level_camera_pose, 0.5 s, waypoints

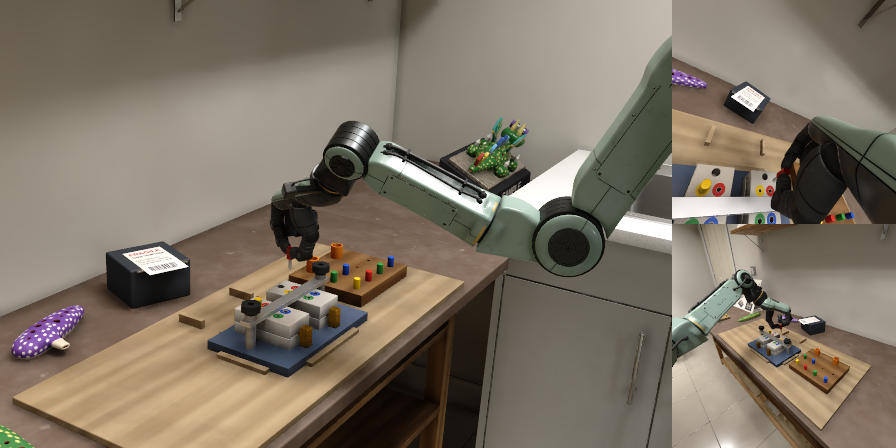R -51 542 1368, -4 100 8, -52 -9 85, 1, tips 22 40 128, 25 66 130, 8 54 75, -13 52 68. Base. Camera 1477, 2 33 94, 100 -5 0
R487636592496600508448491585001t500500500i500500500m500500500r500500500 B500500500

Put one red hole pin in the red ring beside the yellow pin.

R478643577495600506437492577000t501508497i501493497
